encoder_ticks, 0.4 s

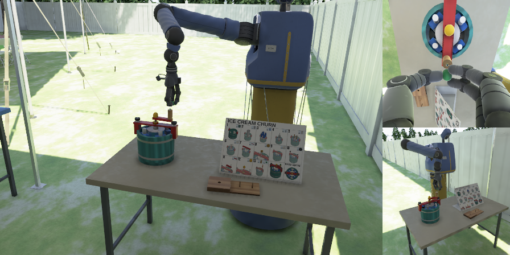R joints 117 58 -127 97 -77 13 -53, 736 -531 335, -5 -1 -100, -100 3 5, 8, tips 0 -18 158, 15 13 160, -15 13 160. Torso joints 785. Base. Camera 2317 -8 822, -91 -24 -35, -26 97 1
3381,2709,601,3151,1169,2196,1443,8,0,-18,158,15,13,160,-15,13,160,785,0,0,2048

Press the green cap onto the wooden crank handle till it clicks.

3377,2708,596,3148,1167,2185,1440,0,0,-13,156,15,8,157,-15,10,158,785,0,0,2048
